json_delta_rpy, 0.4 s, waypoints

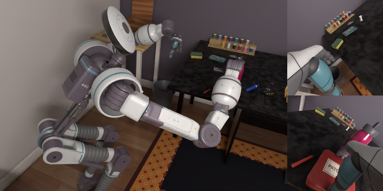R 890 -138 805, 4 0 -100, 77 64 3, 119, tips 19 -19 150, 29 129 154, 5 128 153. L 786 335 872, 1 0 -100, -87 -49 0, 119, tips 21 12 152, 30 -128 154, 5 -128 155. Base. Camera -211 -1102 1643, 38 73 -56, 90 -43 5

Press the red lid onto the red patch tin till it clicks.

{"right": {"position": {"x": 1.8, "y": -1.0, "z": -3.8}, "rotation": {"roll": 0.2, "pitch": 0.9, "yaw": 0.3}, "thumb": {"thumb_x": 0.0, "thumb_y": -1.0, "thumb_z": 0.0}, "index": {"index_x": 0.2, "index_y": 0.9, "index_z": 0.0}, "middle": {"middle_x": 0.3, "middle_y": 1.2, "middle_z": 0.2}}, "left": {"position": {"x": 3.2, "y": -0.8, "z": -2.0}, "rotation": {"roll": 0.0, "pitch": 0.1, "yaw": 0.2}, "thumb": {"thumb_x": 0.1, "thumb_y": -0.7, "thumb_z": 0.2}, "index": {"index_x": -0.1, "index_y": -0.1, "index_z": 0.0}, "middle": {"middle_x": 0.1, "middle_y": 0.7, "middle_z": -0.5}}}
